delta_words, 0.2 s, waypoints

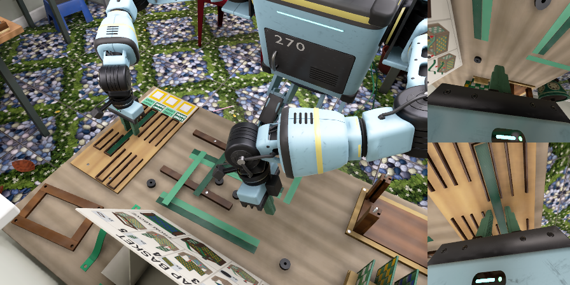R -269 738 658, 0 100 0, -84 0 54, 27. L 132 654 331, 35 92 -19, 47 0 88, 0. Base. Camera 758, 0 78 63, 100 0 0

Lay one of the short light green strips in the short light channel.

R right 4 up 17 near 1 tipaway 0 L right 0 tipaway 0 open 1 B500500500
